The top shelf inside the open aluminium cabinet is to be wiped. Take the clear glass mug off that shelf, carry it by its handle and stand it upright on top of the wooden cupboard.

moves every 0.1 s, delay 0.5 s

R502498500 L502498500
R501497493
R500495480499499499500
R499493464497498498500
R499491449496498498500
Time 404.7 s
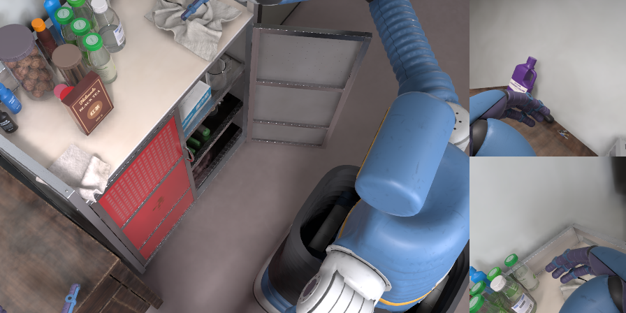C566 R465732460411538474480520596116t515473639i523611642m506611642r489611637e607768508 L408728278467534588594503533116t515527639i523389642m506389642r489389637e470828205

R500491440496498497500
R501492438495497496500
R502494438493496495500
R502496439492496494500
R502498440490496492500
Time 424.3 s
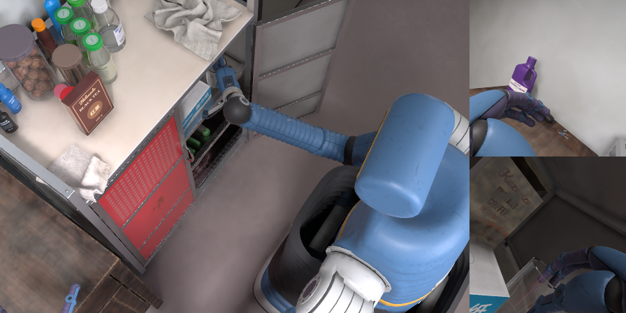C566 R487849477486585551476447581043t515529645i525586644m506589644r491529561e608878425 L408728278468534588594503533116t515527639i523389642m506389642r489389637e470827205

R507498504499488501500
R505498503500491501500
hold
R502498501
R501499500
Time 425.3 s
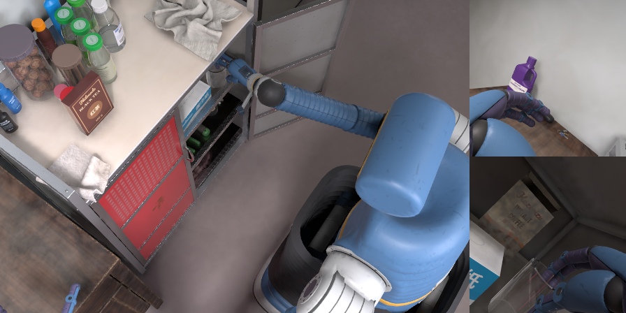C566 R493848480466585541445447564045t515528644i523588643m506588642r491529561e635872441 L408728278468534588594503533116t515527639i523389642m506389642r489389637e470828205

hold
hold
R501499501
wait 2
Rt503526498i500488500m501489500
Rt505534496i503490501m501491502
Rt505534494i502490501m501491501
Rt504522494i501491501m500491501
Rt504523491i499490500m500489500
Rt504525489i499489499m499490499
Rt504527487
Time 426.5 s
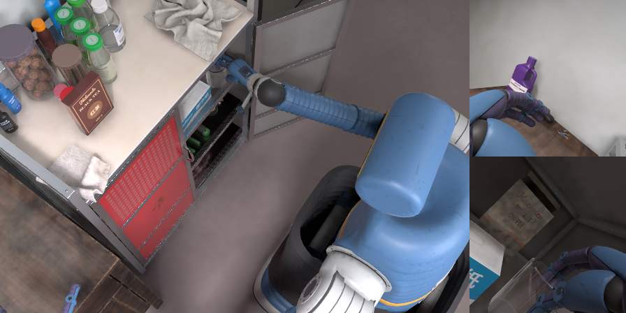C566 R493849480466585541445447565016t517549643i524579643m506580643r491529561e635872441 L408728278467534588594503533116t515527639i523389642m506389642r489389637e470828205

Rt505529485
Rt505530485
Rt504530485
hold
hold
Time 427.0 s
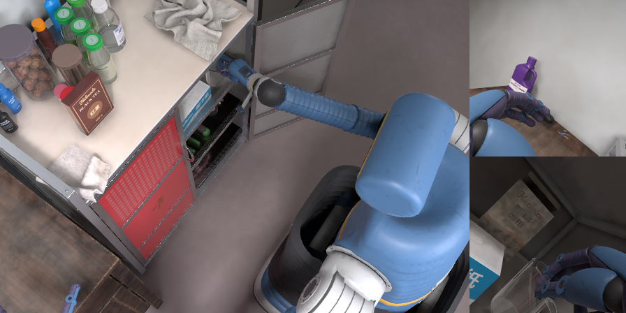C566 R493849480466585541445447565000t520562640i525577645m507578645r491529561e635872441 L408728278467534588594503533116t515527639i523389642m506389642r489389637e470828205

hold
hold
hold
R501497499
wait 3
R501498499500502500500
R500498498500505500500
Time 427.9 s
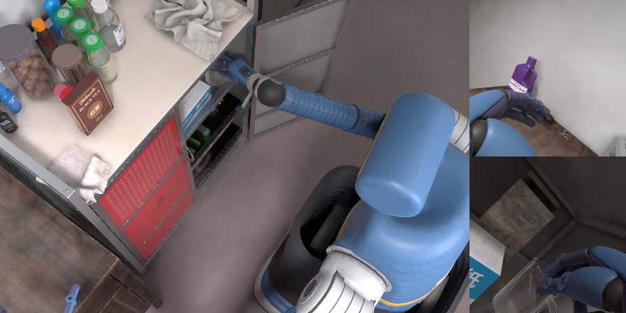C566 R493849480466585541445447565000t520566639i525580645m506580645r491529561e634872441 L408728278467534588594503533116t515527639i523389642m506389642r489389637e470828205

R498498496500508501500
R496498495500510501500
R495498493500513500500e471510480
R494498493501516500500e466509478
R494498493501517500500e463509477
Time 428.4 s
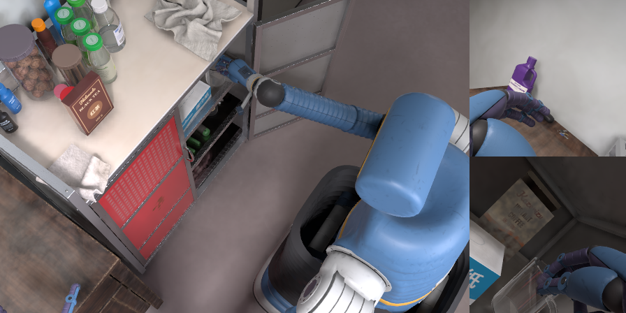C566 R492849479468585542447447567000t520566639i525580645m506580645r491529561e632873439 L408728278467534588594503533116t515527639i523389642m506389642r489389637e470828205

R493498493501517500500e462507477
R493498494500517500500e462505479
R492498495500518500500e462502481
R491498495501518500500
R491498496501517500500
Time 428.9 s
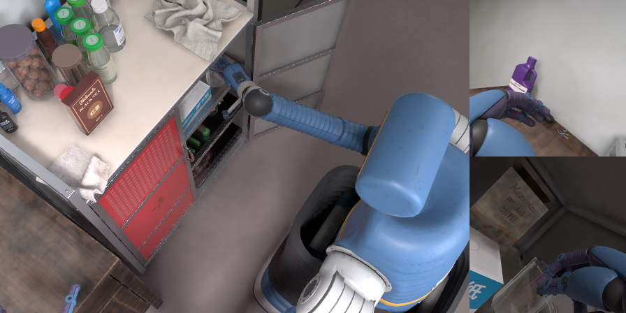C566 R490849477478585548465447577000t520566639i525580645m506580645r491529561e618878429 L408728278467534588594503533116t515527639i523389642m506389642r489389637e470828205

R493498497501515500500
R494498498500512500500
R496498499500509500500
R497497499500506500500
R499498500
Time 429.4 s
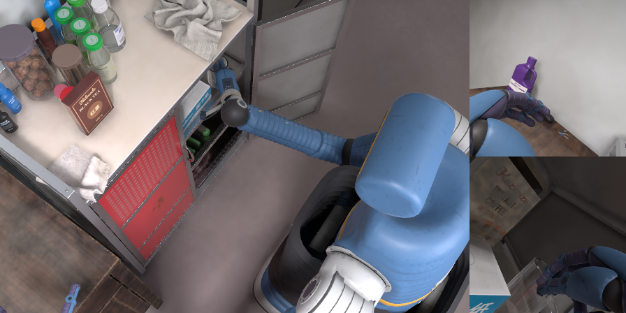C566 R486849474494585553491447584000t520566639i525580645m506580645r491529561e599879418 L408728278467534588594503533116t515527639i523389642m506389642r489389637e470827205

R500498500501501500500
hold
hold
R501498500500500500500t498486503i500507500m500507500
Rt496472506i500513500m500512500
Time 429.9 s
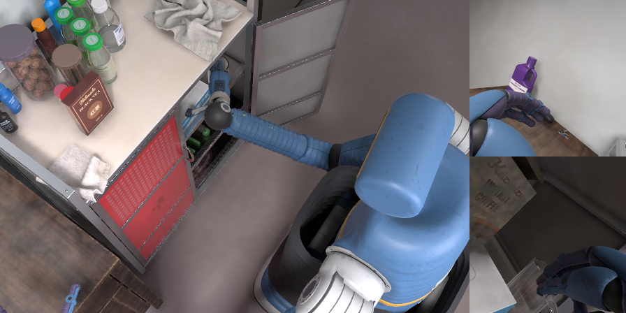C566 R484849473502585553503447585000t520566639i525580645m507580645r491529561e590878415 L408728278467534588594503533116t515527639i523389642m506389642r489389637e470827205

Rt498472506i500514500m500512500
Rt498474503i500508499m500507499
Rt498481500i499498498m500499498
Rt498489500i498497499m500496498
Rt498496500i498496499m500497498
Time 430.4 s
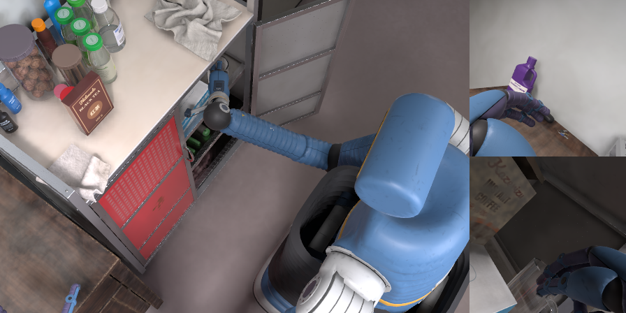C566 R484849473502585553503447585014t518556641i525585645m506585645r491529561e590878415 L408728278467534588594503533116t515527639i523389642m506389642r489389637e470827205

Ri499498499
hold
Rt500501500
R501498500
hold
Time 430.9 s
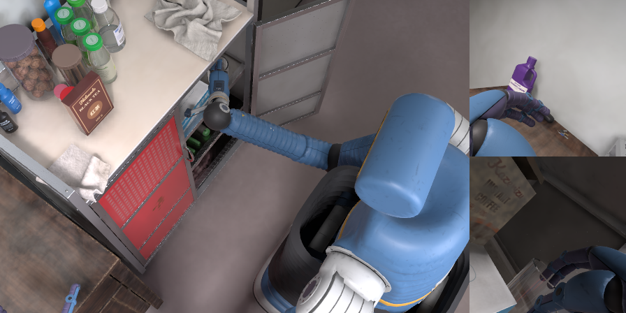C566 R484849473502585553503447585046t515527644i523588643m506588643r491529561e590878415 L408728278467534588594503533116t515527639i523389642m506389642r489389637e470827205

hold
R502489504505500501500
R504481506509500503500e505498513
R512482499506499511500e517503505
R519488490502497520500
R522493484499496525500e538512486
R522496483497495526500e541511489
R522498484496495526500e543511485
R521500484496496526500e543510479
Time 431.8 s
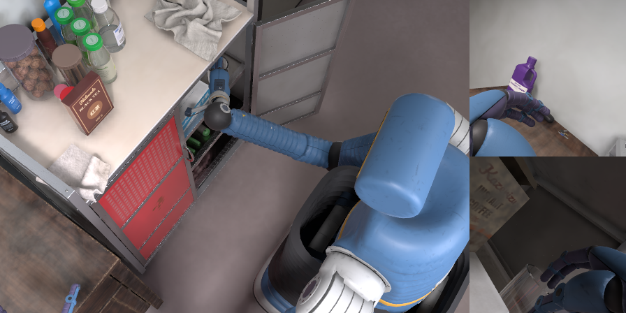C566 R485844475499580559505441580045t515528644i523588642m506588643r491529561e593878418 L408728278467534588594503533116t515527639i523389642m506389642r489389637e470827205

R520502487496496526500
R519504490496495526500
R518507494496495526500
R517509498497496526500e549501482
R515512502497496526500
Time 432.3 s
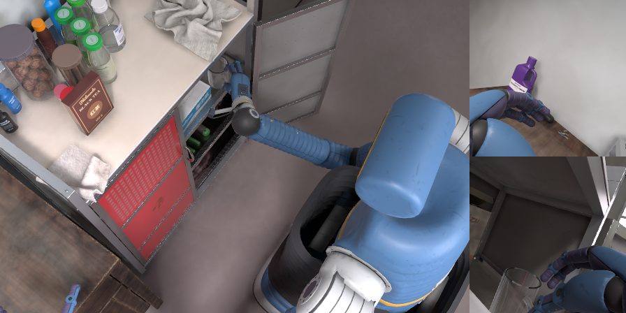C566 R494841467460574554523451584045t515528644i523588642m506588643r491529561e615884409 L408728278467534588594503533116t515527639i523389642m506389642r489389637e470827205

R513515506496495526500
R512518509496495526500
R511519512497496526500e533496481
R509518511497497523500
R507515510497497519500
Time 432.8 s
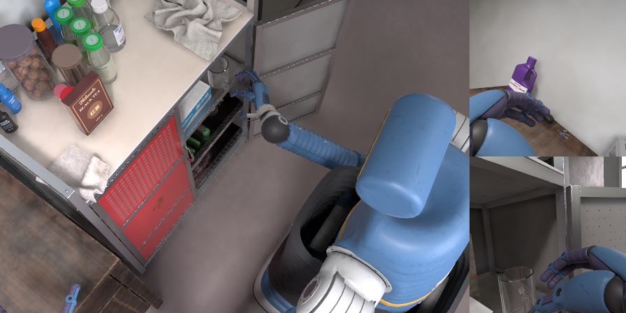C566 R501844463426550545535472589045t515528644i523588642m507588643r491529561e640885400 L408728278467534588594503533116t515527639i523389642m506389642r489389637e470827205

R505510507498497514500
R504507505499498510500
R503504503
R502501502499500502500
hold
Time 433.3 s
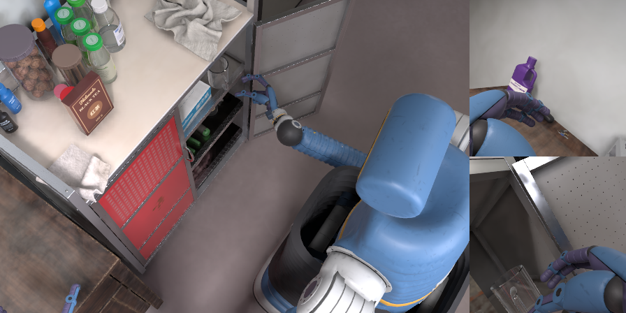C566 R505851467408516536535494593045t515528644i523588642m507588643r491529561e656883390 L408728278467534588594503533116t515527639i523389642m506389642r489389637e470827205

R501498500
hold
Rt511478499i500488500m500489500
Ri505493502m501493503
Rt511479499i505493502m501493503
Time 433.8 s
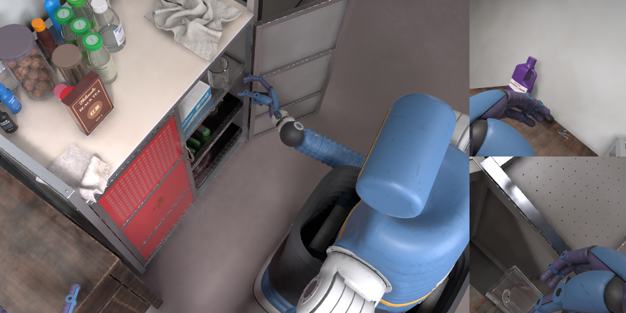C566 R506854469406506533533500594045t515528644i523588642m507588643r491529561e657883386 L408728278467534588594503533116t515527639i523389642m506389642r489389637e470827205

Rt512482497i503493502m500493502
Rt513487497i500492501m500490501
Rt512491497i498491501m499490500
Rt507497498i498490499m500489499
Ri498489499m499489498
Ri498489499m500489498
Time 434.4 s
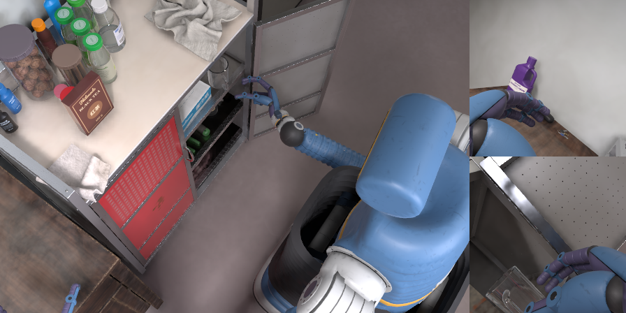C566 R506854469406506533533500594059t527506644i528580644m507580645r491529561e657883386 L408728278467534588594503533116t515527639i523389642m506389642r489389637e470827205

Ri498490499m499489498
Ri498490498m500491498
hold
hold
R496499506e493501505
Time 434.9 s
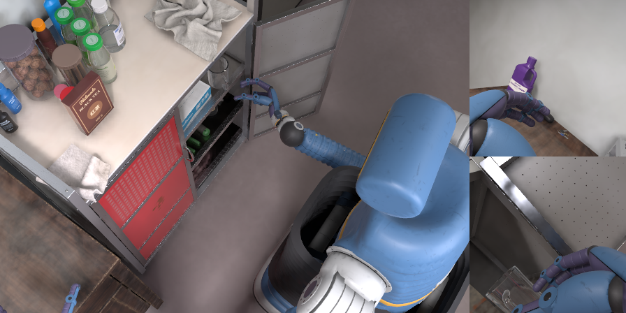C566 R506854469406506533533500594053t541495640i525563644m506563644r491529561e657883386 L408728278467534588594503533116t515527639i523389642m506389642r489389637e470827205

R490499513500501500500e487502511
R483500520e479504516
R479501521500501500500e475504517
R477500514e473504512
R477499503e474504504
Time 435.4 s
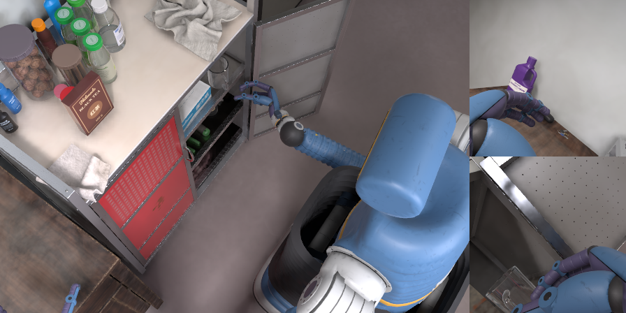C566 R505854469406506533533500594042t541495640i523552642m506552642r491529561e656884387 L408728278467534588594503533116t515527639i523389642m506389642r489389637e470827205

R477500495e475504497
R478499491e477504495
R483499491e482503494
R489499493e487502495
R495499496m499500500e493501497
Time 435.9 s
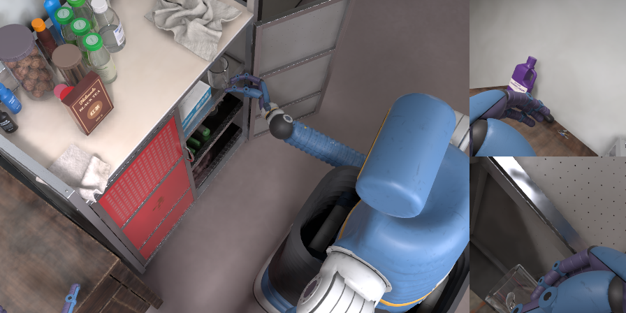C566 R495855477406505534534500594042t541495640i523552642m506552642r491529561e644885393 L408728278467534588594503533116t515527639i523389642m506389642r489389637e470827205

Re497500499
hold
hold
hold
Rm501500500
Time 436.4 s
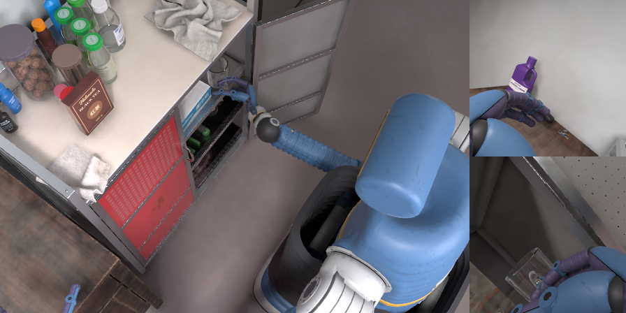C566 R486855473406506534535500594042t541495640i523552642m506552642r491529561e636887391 L408728278467534588594503533116t515527639i523389642m506389642r489389637e470827205

R501499500
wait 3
Rt487519504i498487494
Rt488520504
Rt488523504i497489494
Rt493523501i497488493
Rt496522500i497488493m499505503
Rt498518499i498488492m499508504
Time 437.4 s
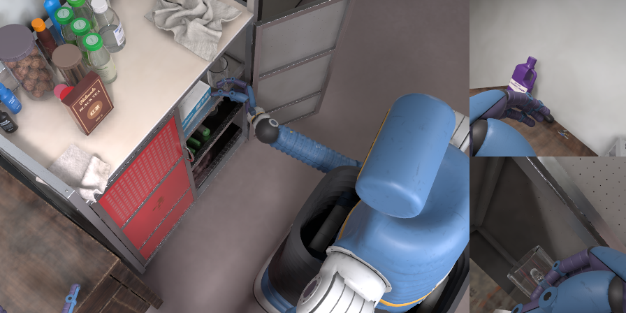C566 R486855473406506534534500594042t541495640i523552642m506552642r491529561e636887391 L408728278467534588594503533116t515527639i523389642m506389642r489389637e470827205

Ri498488492m499512505
Rm500513505
Rt499518498m501513504
Rt499516498i499488492m502511503
Rt499513499m503509502
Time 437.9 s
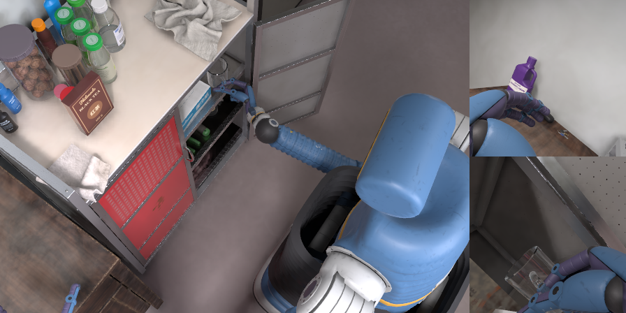C566 R486855473406506534534500594002t525527645i520540636m506549641r491529561e636887391 L408728278467534588594503533116t515527639i523389642m506389642r489389637e470827205

R501498500t499519498i499488492m503503500
Rt498525497m502498500
Rt498530496m500494499
Rt499531495m498491499
R501495500t499530494m497490498e502499508
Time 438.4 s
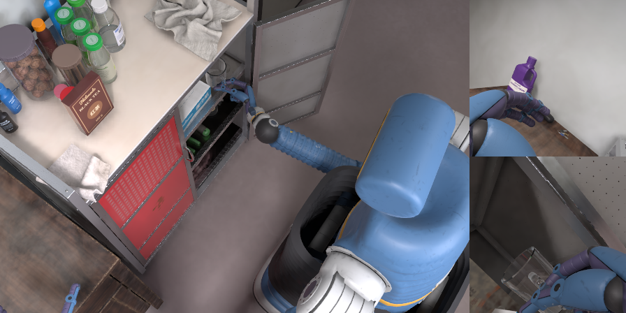C566 R486855473406506534534500594003t525531644i520542636m506557644r491529561e636887391 L408728278467534588594503533116t515527639i523389642m506389642r489389637e470827205

R503490499t499528494i502486492m498491497e505498516
R504484498e508497523
R505480497e505497519
R505477497t501499499m501504500e502498511
R505478496t502499499e499499506
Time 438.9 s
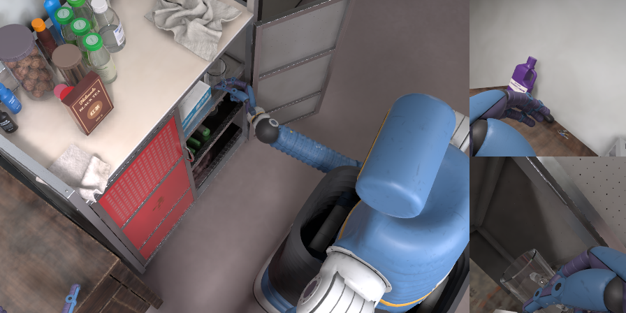C566 R486855473406506534534500594000t524537645i517545637m507552643r491529561e637886392 L408728278467534588594503533116t515527639i523389642m506389642r489389637e470827205

R505481497m502507501e499499504
R504485498t500506499m503511503e499500503
R502491500t498510499m503513505
R501496500t497514499m504514506
Rt495517499m502513506
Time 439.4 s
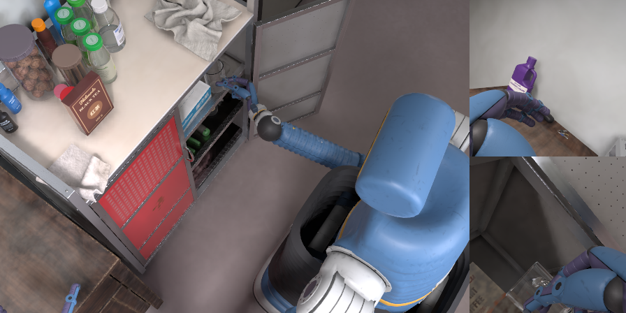C566 R487847472406506534534500594000t525535644i516543636m505547641r491529561e639885400 L408728278467534588594503533116t515527639i523389642m506389642r489389637e470827205

Rt495520498m501513506
hold
R505496499501499500500
R510493496501498500500
R518489491501495501500
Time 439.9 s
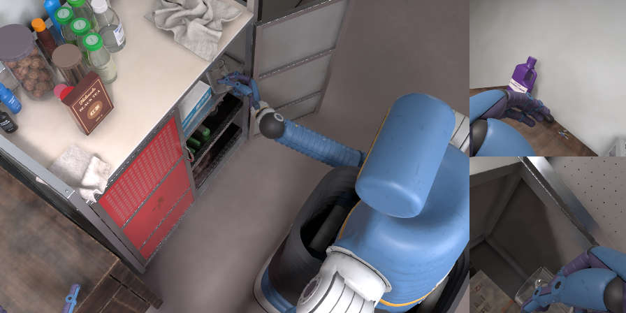C566 R488842471406506534534500594000t526535644i517542635m507551640r491529561e639885401 L408728278467534588594503533116t515527639i523389642m506389642r489389637e470827205

R524486486501493501500e534492512
R527484479500489500500e545487518
R528485469500485500500e552482523
R523487464501482500500e553478526
R515492463501481500500e545477530
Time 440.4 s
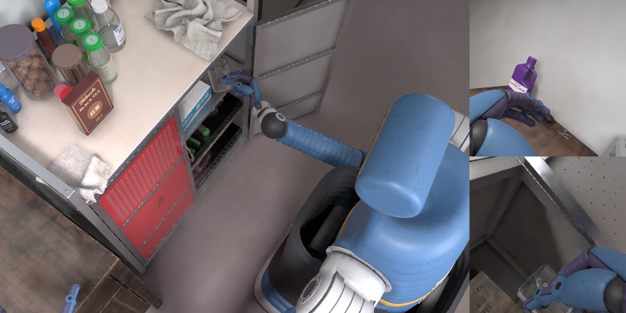C566 R491841470406506532532500595000t525539644i516545636m507554642r491529561e644884401 L408728278468534588594503533116t515527639i523389642m506389642r489389637e470827205

R506495465501480501500e534477533
R501499467501480501500e526477536
R497499470500480500500
R495500471500480500500
R493499472500480500500
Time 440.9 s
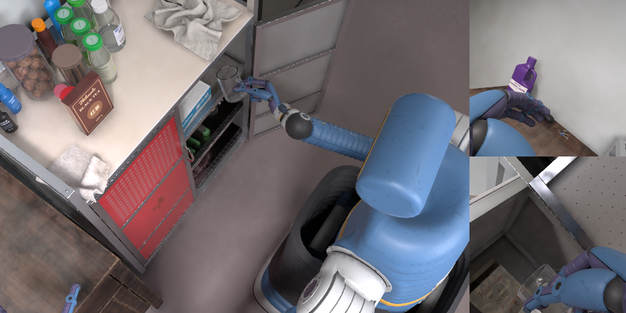C566 R503834454401506509509499600000t525539644i516545636m507554642r491529561e668875414 L408728278467534588594503533116t515527639i523389642m506389642r489389637e470827205

R492498472500480500500
R490495471500480500500e493473553
R488491468500480500500e485473554
R485486466501480500500e476473554
R482482464501480501500e467473554
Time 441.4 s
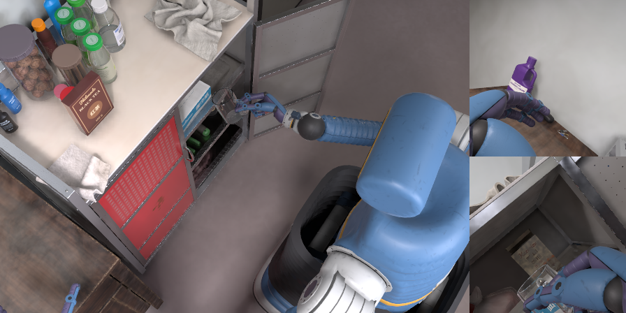C566 R502835435404505474474500597000t525540644i516545636m507554642r491529561e677863433 L408728278468534588594503533116t515527639i523389642m506389642r489389637e470828205

R479478463501480501500e458477549
R477474462501481500500e451486538
R474470462500483500500e444490532
R471468462500485500500
R470468464501486500500
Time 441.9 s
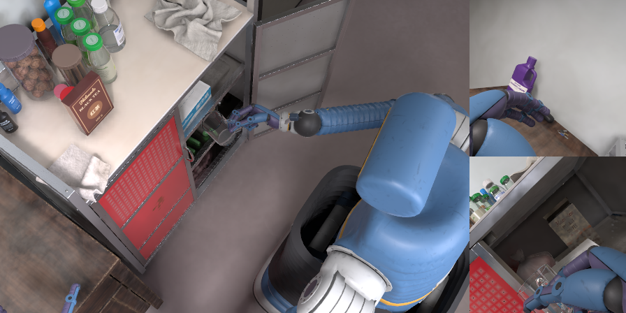C566 R497831416418506443442500582000t525540644i516545636m507554642r491529561e667851459 L408728278467534588594503533116t515527639i523389642m506389642r489389637e470828205

R469467465501487501500
R470466466500488501500e433477523
R470465465500488501500
R470463466501489501500
R470463466501490500500
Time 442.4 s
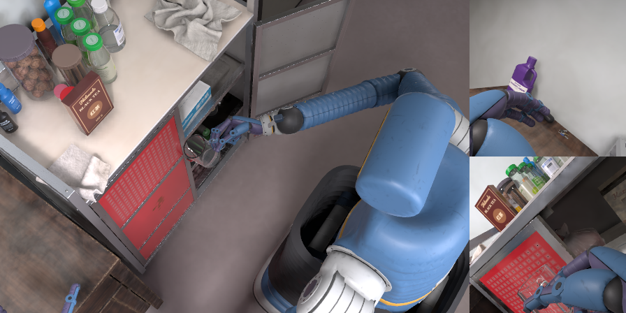C566 R484818395439505421421501561000t525540644i516545636m507554642r491529561e639844476 L408728278467534588594503534116t515527639i523389642m506389642r489389637e470828205

R471462467501492500500e434474507
R471462467501493501500e436475501
R471462467500494501500e438478495
R471462467500496500500e440481490
R471464467500498500500e442487484
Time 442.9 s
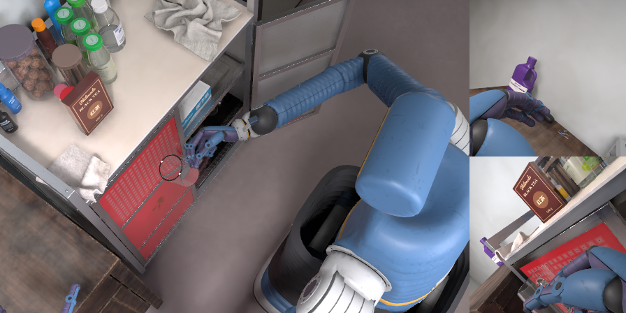C566 R470802376457505410410500543000t525540644i516545636m507554642r491529561e605832484 L408728278467534588594503534116t515527639i523389642m506389642r489389637e470828205

R472465466e444491478
R472467464500501501500e446497471
R472468462500503501500e448501465
R472473461500505501500e449506458
R471476460501507501500e450504456
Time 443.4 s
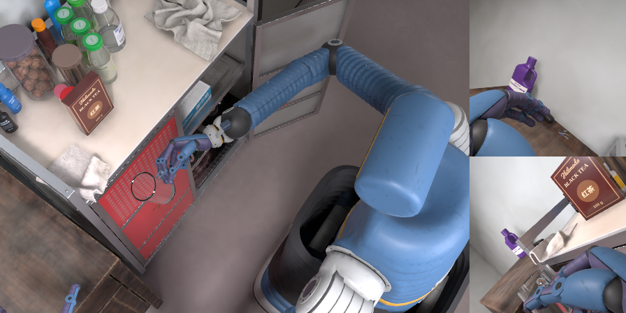C566 R455784358467506406406501533000t525540644i516545636m507554642r491529561e573821481 L408728278467534588594503533116t515527639i523389642m506389642r489389637e470828205

R469482460500509501500e453505452
R466486461500510501500e456509446
R463493463500511500500e461515440
R460498465499513500500e464513440
R459500466499514500500e465495452
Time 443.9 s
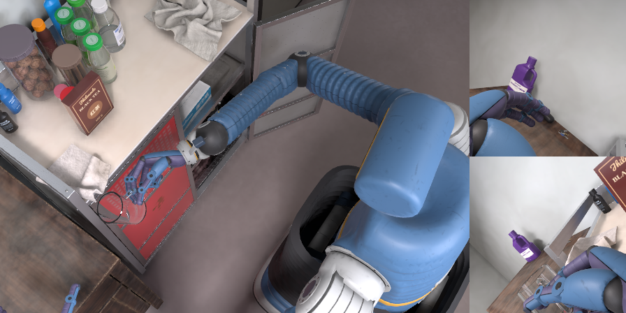C566 R439769338464506407407500536000t525540644i516545636m507554642r491529561e547820463 L408728278467534588594503533116t515527639i523389642m506389642r489389637e470827205

R460504465500514500500e463475464
R461505465500514501500e462462470
R462507463500514501500e461456468
R468506466501513501500e465457467
R477504472501511501500e473463470
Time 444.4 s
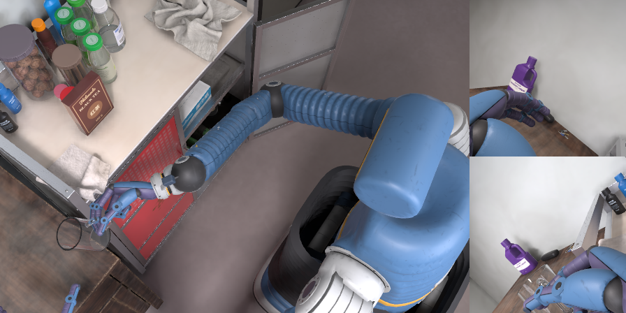C566 R419765318447506415415501553000t525540644i516545636m507555642r491529561e526822436 L408728278467534588594503533116t515527639i523389642m506389642r489389637e470827205

R486506482501508501500e482471480
R493511493e491484491
R496516500e498499497
R497518502500500500500e501508497
R501516500e502510497
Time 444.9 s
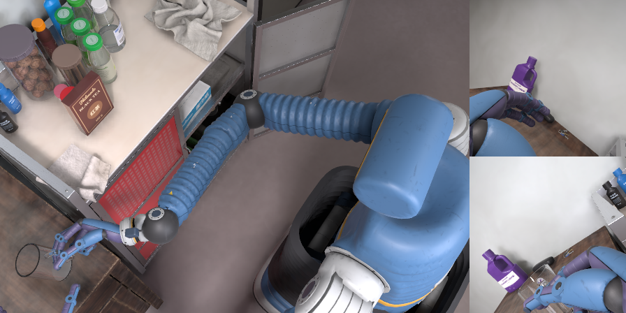C566 R399769300429506429429500571000t525540644i516545636m507555642r491529561e509801421 L408728278467534588594503533116t515527639i523389642m506389642r489389637e470827205

R508511500e503510499
R512508500e504509500
R512510501e504510501
R511511501e504510500
R510512500e504510500
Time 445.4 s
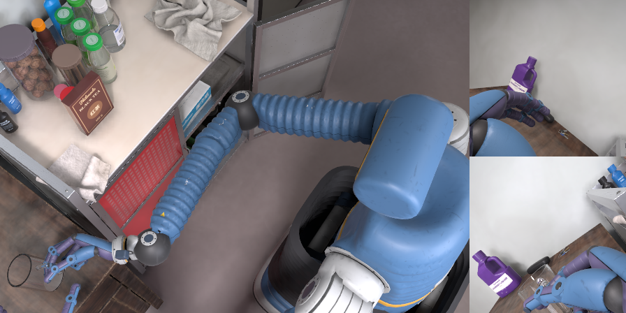C566 R394777297426506433433500574000t525540644i516545636m507555642r491529561e508800420 L408728278467534588594503533116t515527639i523389642m506389642r489389637e470827205

R509511500t500498500m498495499e504509499
R508512500t501497499m497490498e504510499
R506511500t501499499e503509499
R504508500t499506499m499492498e502507498
R502506500t497512498m500499499e501505498
